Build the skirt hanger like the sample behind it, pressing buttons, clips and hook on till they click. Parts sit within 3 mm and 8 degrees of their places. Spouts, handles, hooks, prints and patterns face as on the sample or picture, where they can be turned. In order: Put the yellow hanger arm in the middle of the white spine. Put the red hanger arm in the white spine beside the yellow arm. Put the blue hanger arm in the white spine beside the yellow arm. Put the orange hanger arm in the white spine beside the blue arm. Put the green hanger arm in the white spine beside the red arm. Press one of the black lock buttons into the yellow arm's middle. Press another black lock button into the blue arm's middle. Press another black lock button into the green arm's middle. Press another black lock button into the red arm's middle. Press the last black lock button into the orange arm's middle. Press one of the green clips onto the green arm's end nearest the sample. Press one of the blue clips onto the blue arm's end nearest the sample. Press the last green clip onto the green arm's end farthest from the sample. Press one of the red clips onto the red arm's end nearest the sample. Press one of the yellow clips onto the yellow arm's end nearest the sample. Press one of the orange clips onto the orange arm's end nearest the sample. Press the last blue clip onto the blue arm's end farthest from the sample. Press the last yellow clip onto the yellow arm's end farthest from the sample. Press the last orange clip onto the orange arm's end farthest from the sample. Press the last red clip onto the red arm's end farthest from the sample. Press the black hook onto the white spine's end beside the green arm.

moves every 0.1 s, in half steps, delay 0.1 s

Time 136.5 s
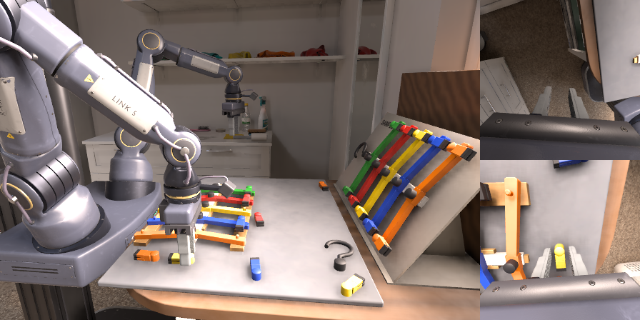C516 R472588375500600500496500400031e418475354 L493555537500600500455500411030e420471521

R498502500500500500500
hold
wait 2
R498496498
R498486498
R500472502500498500500
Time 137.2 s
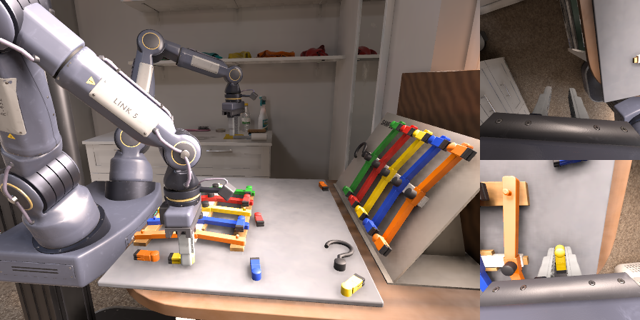C516 R472589375500600500496500400017e419476354 L493555537500600500455500411030e420471521

R508462515500484500500
R518458534500470500500
R532464553500452500500 L498498500
R542472570500436500500
R550478579500426500500e561522501
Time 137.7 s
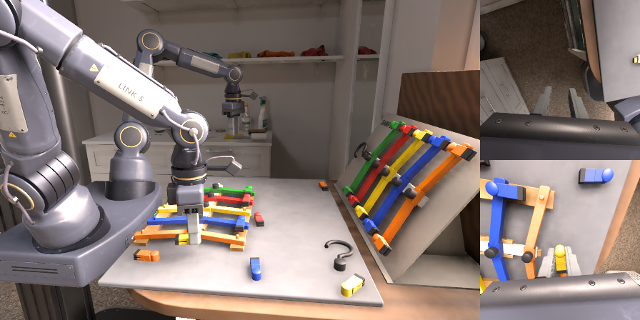C516 R476579382500600500518500402017e418475355 L492555537500600500455500411030e420471521

R550484581500424500500
R550490583502422500500
R550494583502424500500
R550498581500424498500
R547502577500428498500
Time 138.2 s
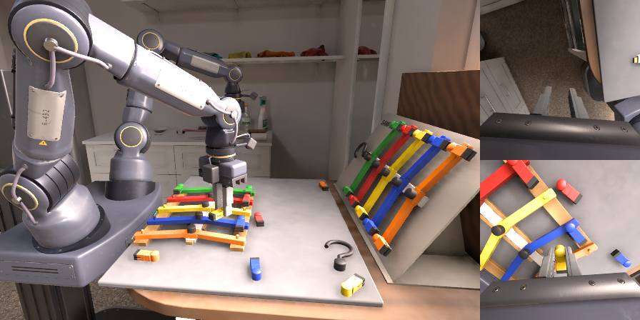C516 R490576404499600500578501438017e437482358 L493554537500600500455500411030e420470521

R540504568502438500500
R530508553502452500500
R520512532500468498500
R510512519500480498500
R503506508
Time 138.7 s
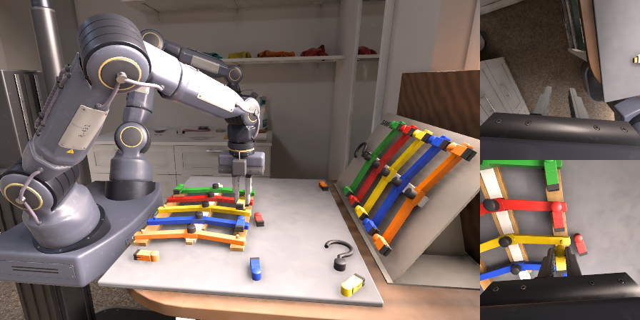C516 R500578420499600500599500485017e452491366 L493555537500600500455500411030e420470521

R500502502
hold
hold
hold
R498502496502500500500
R499506494
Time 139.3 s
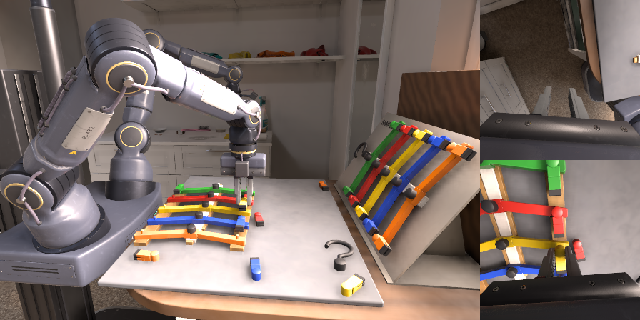C516 R501579422500600500599500488017e453491367 L493555537500600500455500411030e420470521

R500510496
R498510498
R498506500
R498502500
R500500500
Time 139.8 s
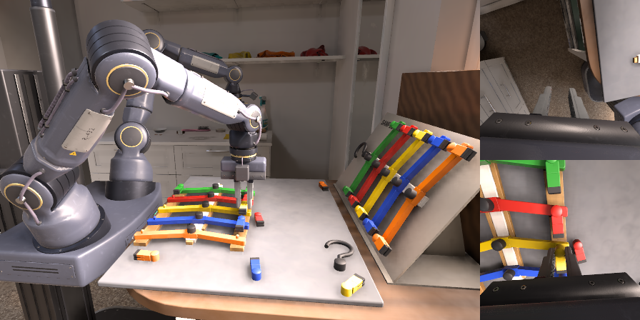C516 R501581421500600501599500489017e454492366 L493555537500600500455500411030e420470521

R502500498
R500500496
R495500495
R494500497
R494498501
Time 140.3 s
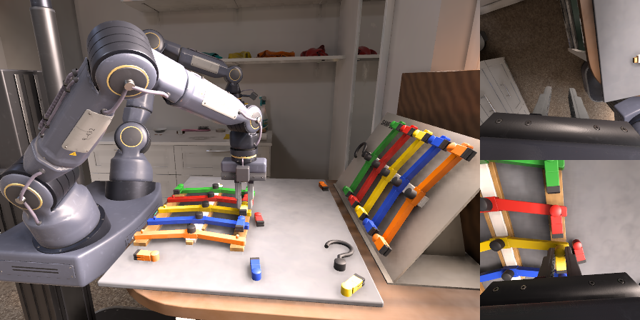C516 R501582421500600501599500489017e454492366 L493555537500600500455500411030e420470521

R498502502
R500506500
R500508498
R498508498
R498510498
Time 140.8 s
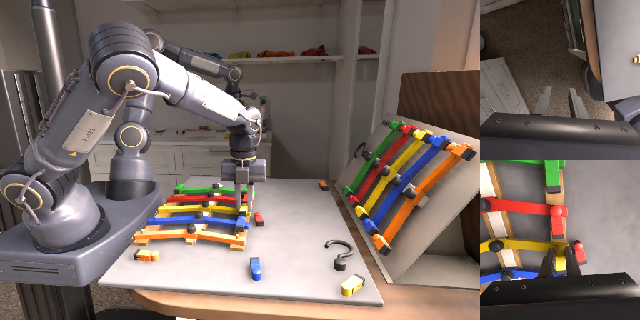C516 R501583421500600501599500488017e454493366 L493555537500600500455500411030e420470521

R498514500
R498520498
R498522498
R498522498
hold
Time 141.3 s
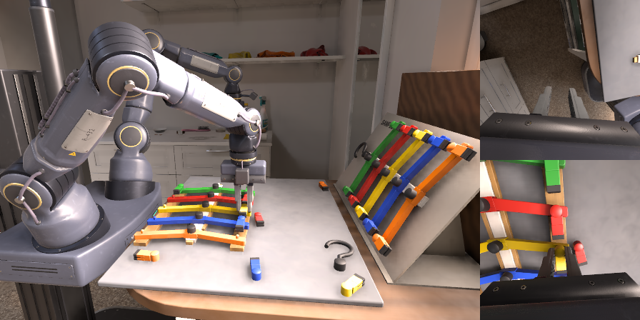C516 R501583421500600501599500488017e454493366 L492555537500600500455500411030e420470521

hold
R498510498
R498502496500502500514
R498500496
hold
hold
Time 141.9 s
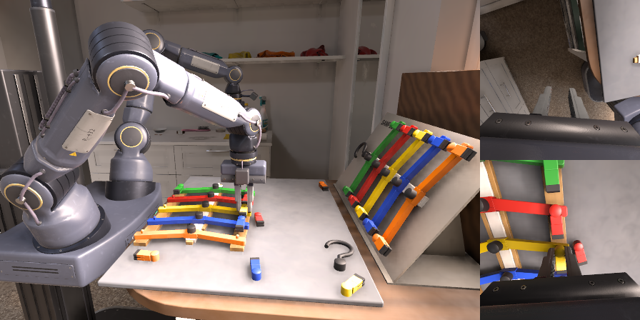C516 R501583421500600501599500488017e454493366 L493555537500600500455500411030e420471521

hold
R498498500
R498496500
R498484500
R496470496500502500500e491494491
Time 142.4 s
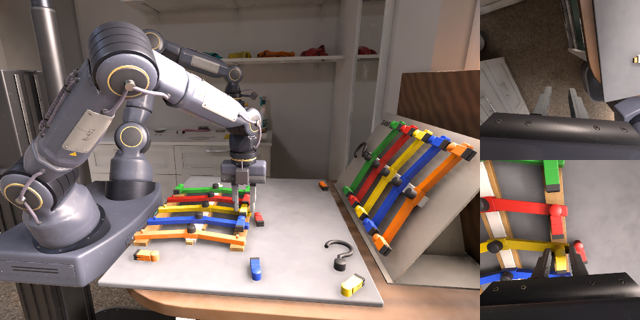C516 R501583421500600501599500488031e454493366 L493555537500600500455500411030e420470521

R484464486500514500500
R470466471500528500500
R451474457500544500500
R437482445500558500500
R430488438500564500500
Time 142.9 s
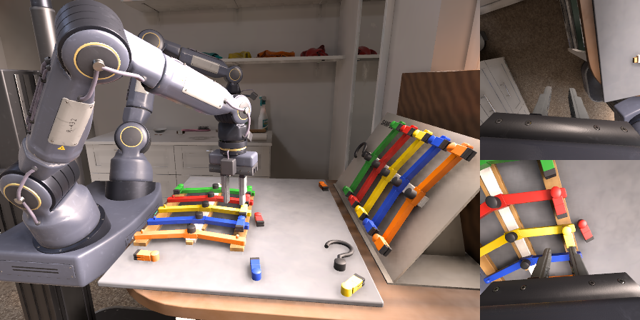C516 R493575414501600501593500462031e445486362 L493555537500600500455500411030e420470521

R430492436500568502500
R428496434500570502500
R428500436500568500500
R426502434500570500500
R426504436500568502500
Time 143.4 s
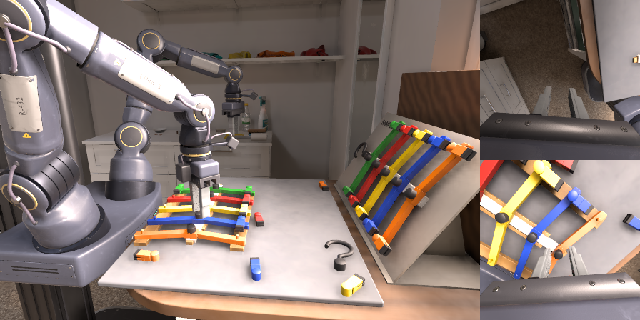C516 R474574396501600500551500414031e422475357 L493554537500600500455500411030e420470521

R428506436500568502500
R430508438500564502500
R439510447498556500500
R453512459498542500500
R468514471500530502500
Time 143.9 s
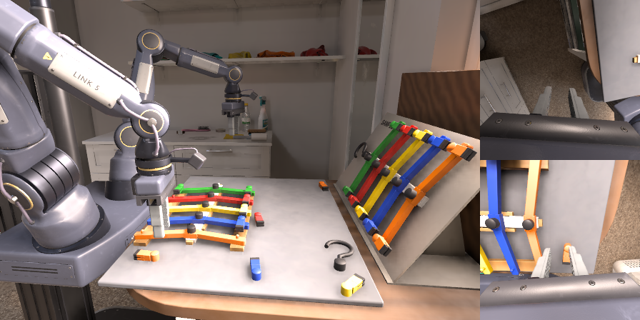C516 R456576381501600500495500400031e400470359 L492554537500600500455500411030e420470521

R480512482500518500500
hold
R496500498500502500500
hold
hold
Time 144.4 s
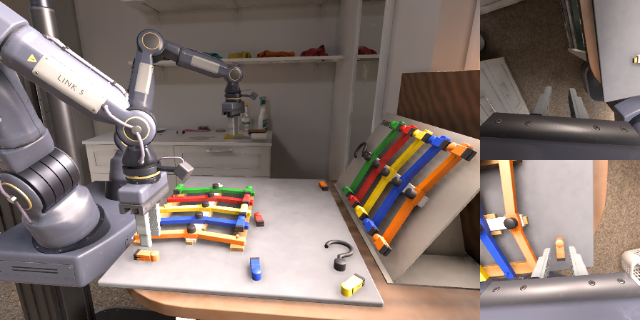C516 R453578378500600500483500401031e396469359 L493555537500600500455500411030e420471521

R498516500
R498534500
R498540500
R498536500
R498526500
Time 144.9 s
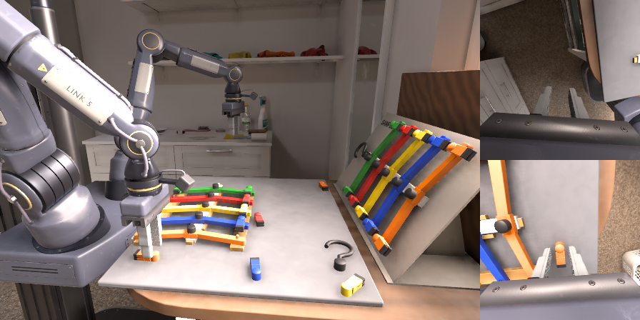C516 R453585378500600500484500401031e401470358 L493555537500600500455500411030e420471521

R498520500500502500469
R498510500
hold
hold
hold
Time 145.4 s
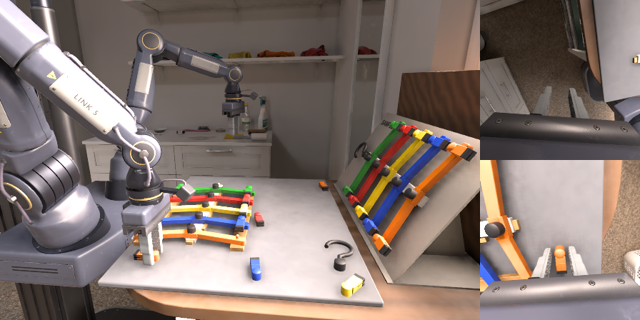C516 R453589378500600500483500401023e406471356 L493554537500600500455500411030e420470521

hold
R498496500
R498486500
R500472500500496500500
R510464501500486500500
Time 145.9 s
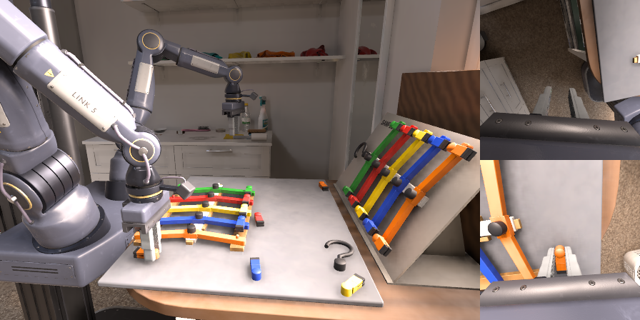C516 R453587378500600500483500401017e405471357 L493555537500600500455500411030e420471521

R525460505500472500500
R541466509500456500500
R554474512500442500500
R562480513500434500500
R562484513500434498500
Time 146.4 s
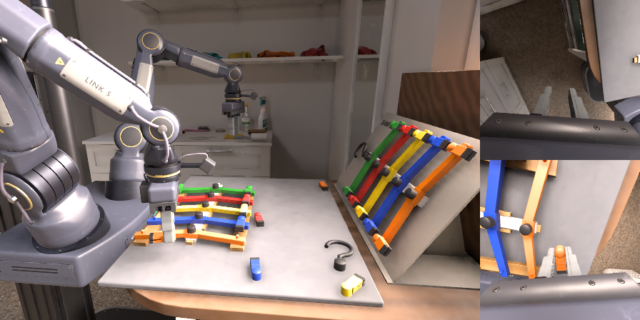C516 R463578380499600500521500402017e405471357 L493555537500600500455500411030e420471521

R564488513500430498500e554520482
R564492513500430500500
R564494513500430500500
R564496515500430498500
R562500515500432498500
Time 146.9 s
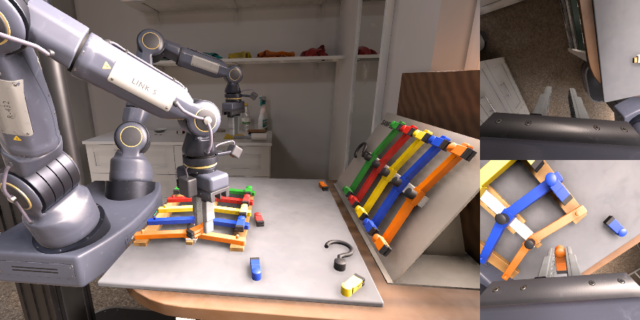C516 R481576384499600500577500436017e420476353 L493555537500600500455500411030e420470521

R558504511500436498500
R550506510500444500500
R539508507500456500500
R527510507500470498500
R515510504500482498500
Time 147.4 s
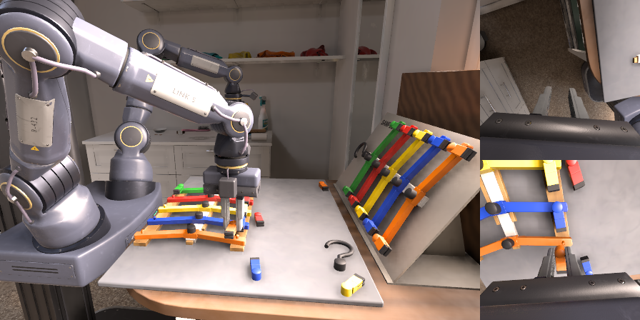C516 R495577386499600500598501479017e434484351 L493555537500600500455500411030e420470521

R504506502500490500500
R500502500
hold
hold
R498500498
R498504498502502498500
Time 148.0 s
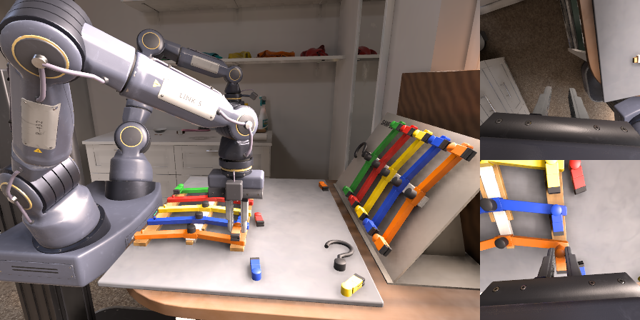C516 R497579387500600500599500488017e437486351 L493555537500600500455500411030e420470521

R498508498
R498508498500502500500
R498510498
R498508500
R498504502
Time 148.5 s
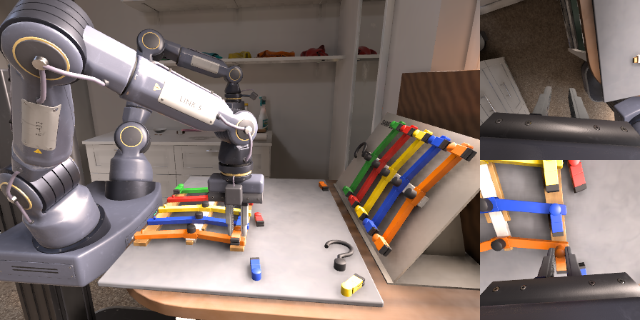C516 R497581387500600500599500486017e437486350 L493555537500600500455500411030e420470521

hold
R500498498
R498498496
R496500496
R494500499
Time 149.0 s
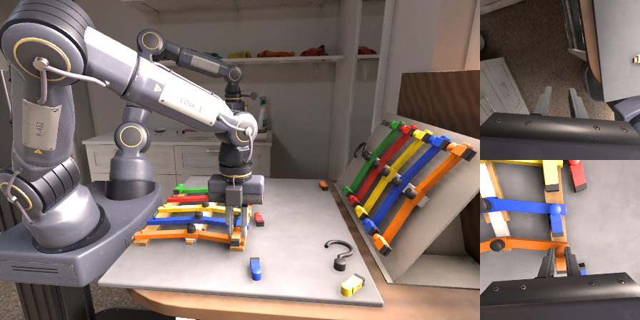C516 R497582387500600500599500486017e437487350 L493555537500600500455500411030e420470521

R496500502
R498502502
R500506500
R500508498
R500510498
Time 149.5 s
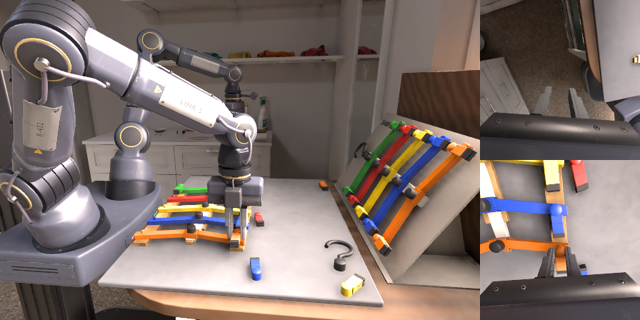C516 R496583387500600500599500486017e438487350 L493555537500600500455500411030e420470521

R498510500
R498514500
R498520500
R498522498
hold
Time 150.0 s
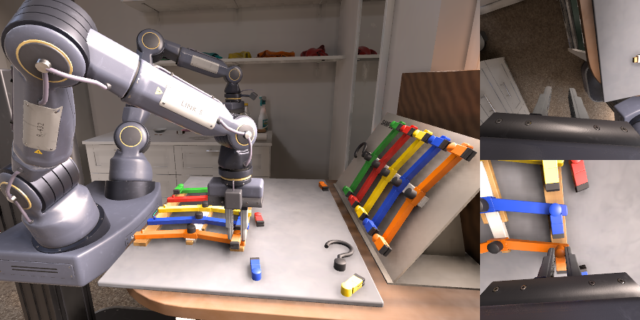C516 R497583387500600500599500487017e439487350 L492555537500600500455500411030e420470521

hold
R498510500
R498502500500500500514
R498500500
hold
hold
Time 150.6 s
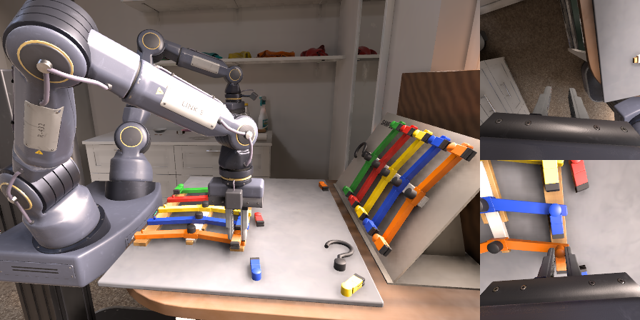C516 R497583387500600500599500487017e438487351 L493555537500600500455500411030e420471521

hold
R498498498
R498496498
R498484498
R500470498
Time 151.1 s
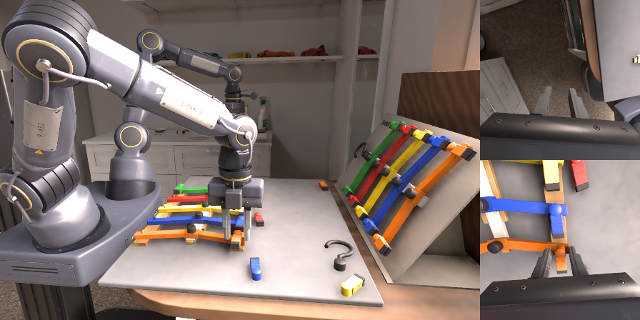C516 R497583387500600500599500487031e438487351 L493554537500600500455500411030e420470521

R504458483500496500500e483496490
R512458464500492500500
R522472433500488500500
R530490414500484500500
R530506416500484500500
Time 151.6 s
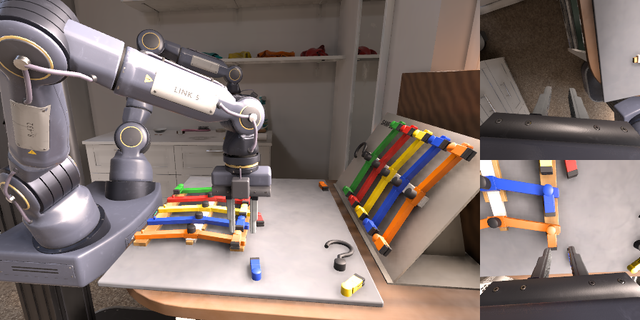C516 R500574376500600500600500494031e434486348 L492554537500600500455500411030e420471521

R524514431500486500500
R515518456500490500500
R507518477
R501510490500498498500
hold
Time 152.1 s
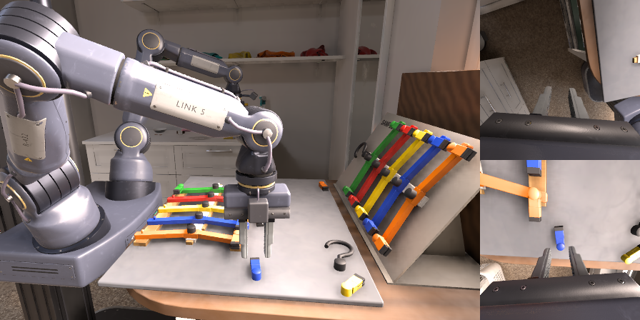C516 R506578363499600500600501503031e436491343 L493554537500600500455500411030e420471521

hold
hold
hold
R500516500500502500500
R500532500500504500500
R500538500
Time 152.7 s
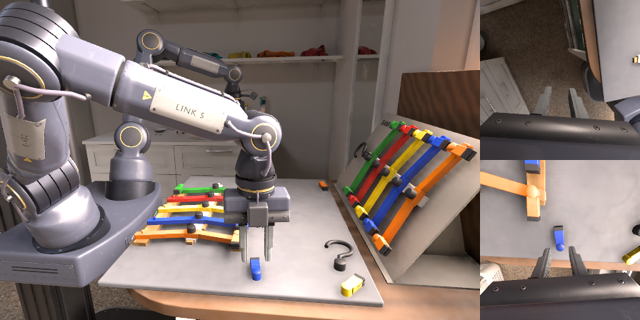C516 R506581363500600500600500502031e436492342 L492554537500600500455500411030e420471521

R498534500
R498528500
R498520500500500500469
R498510500
hold
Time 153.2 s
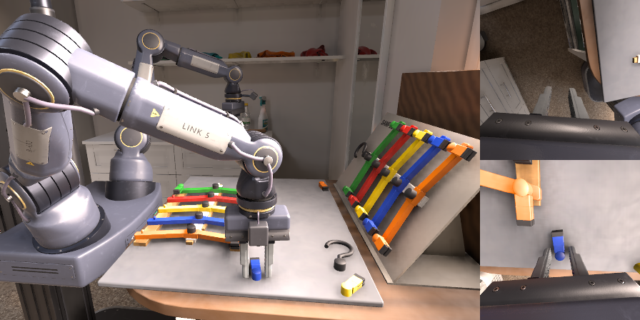C516 R506589363500600500600500502031e439495341 L493554537500600500455500411030e420471521

hold
hold
hold
R498496500
R498484500
R496472500500502500500
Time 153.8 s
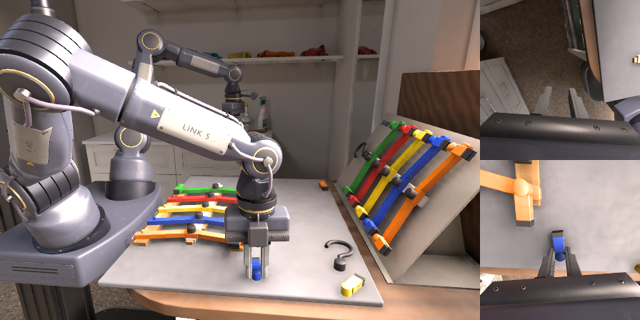C516 R506589363500600500600500502017e439495342 L493554537500600500455500411030e420471521

R489464507500516500500
R478460517500532500500
R465464526500550500500
R455472531500564500500
R450478536500574500500
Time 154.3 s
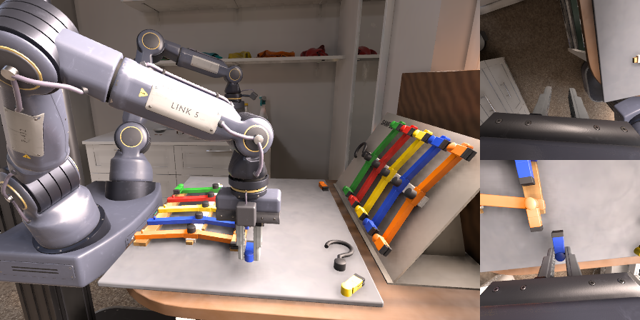C516 R501580366500600500598500479017e434488345 L493554537500600500455500411030e420471521

R448482538500576500500
R448486540500578502500e470472520
R450488538500576502500
R448490538500578500500
R448492538500578500500
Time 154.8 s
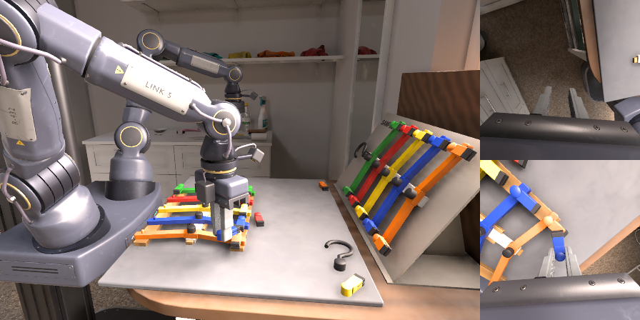C516 R488576377500600500560500420017e424479351 L493554537500600500455500411030e420470521

R448494538502578500500
R448494538500578500500
R448494538500578500500
R448496538500578502500
R446498539502580502500
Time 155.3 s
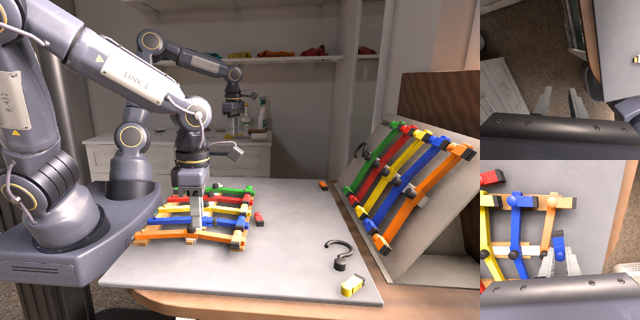C516 R474574387500600499492499400017e416473358 L493555537500600500455500411030e420470521

R448498538500578500500
R448500538500578500500
R446500539500580500500
R448502538500578500500
R448504538502578500500
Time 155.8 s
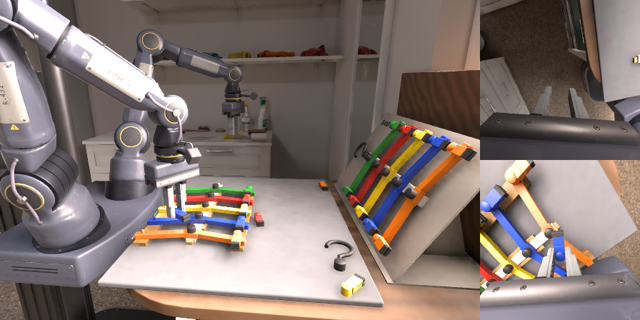C516 R460574398500600499427499432017e409469362 L493555537500600500455500411030e420471521

R448506538502578500500
R452508536500574500500
R459510531500564500500
R467512524500550500500
R476514515502534500500
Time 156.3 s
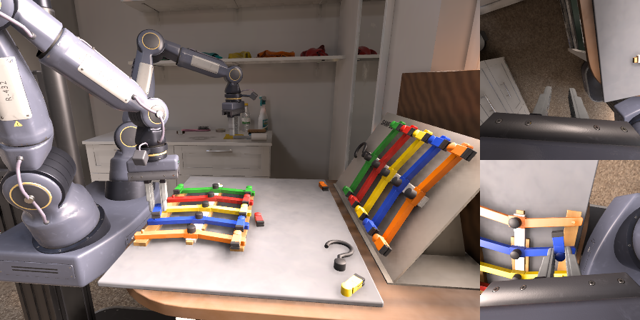C516 R448576408500600499400500494017e406468364 L493555537500600500455500411030e420471521

R485514510502522500500
R492508503500510500500
hold
hold
hold
R498504500502500500500
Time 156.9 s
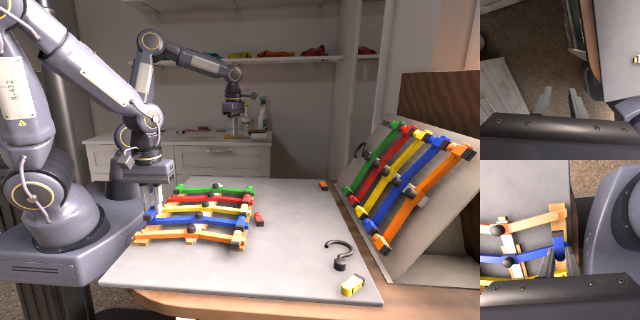C516 R444579410500600500401500512017e407468366 L493555537500600500455500411030e420471521

R498508500
R498510500
R498510500
R498508500
hold
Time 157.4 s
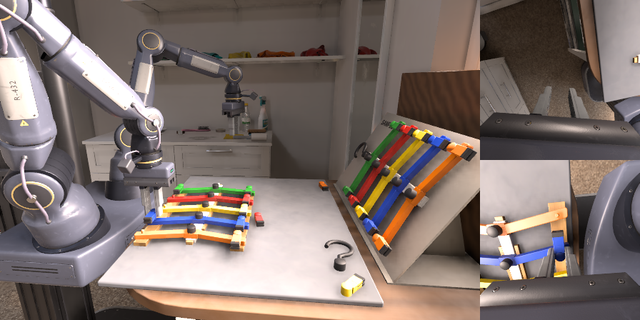C516 R444581411500600501401500512017e409468366 L493555537500600500455500411030e420471521

hold
R500500496
R498500496
R496500496
R494500501
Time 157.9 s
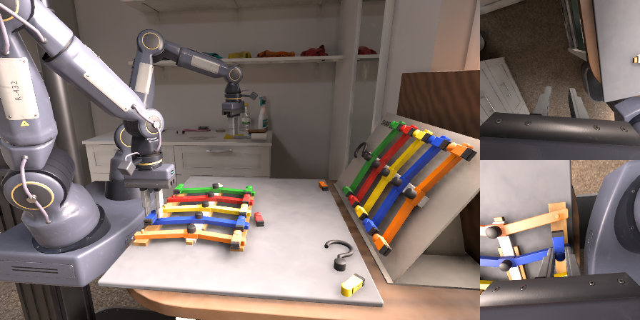C516 R444582410500600501401500512017e410468366 L493555537500600500455500411030e420471521

hold
R498502502
R500506500
R500510498
R498510498
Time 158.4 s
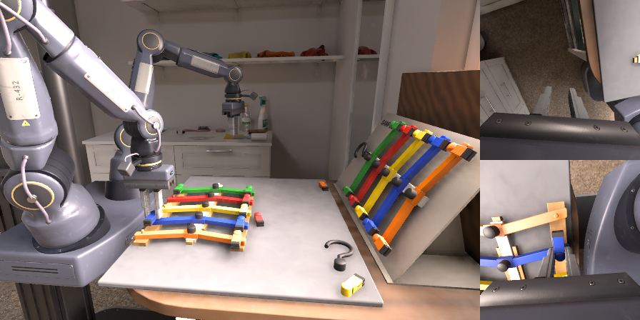C516 R444582411500600501401500512017e411468367 L493555537500600500455500411030e420471521

R498510498
R498514498
R498514498
hold
R498514498
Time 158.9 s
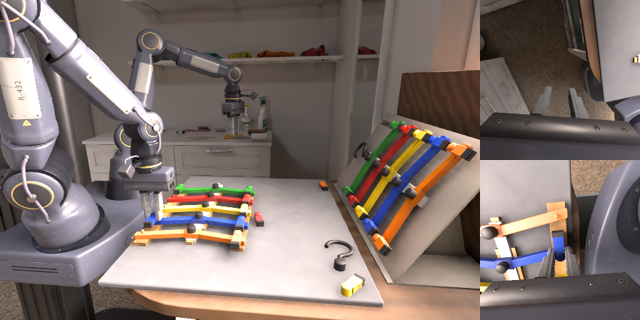C516 R444583411501600500401500512017e412468367 L492555537500600500455500411030e420470521

hold
hold
R498508498
R498502498500500500513
R498500498
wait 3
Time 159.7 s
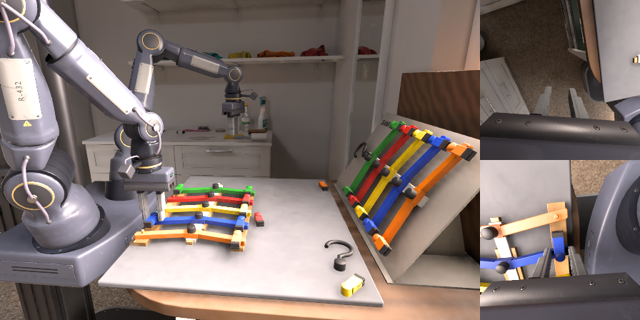C516 R444584411500600500401500512030e411468367 L493555537500600500455500411030e420471521

R498488500
R500474498
R509458493500494500500
R520450486500486500500
R545450473500468500500
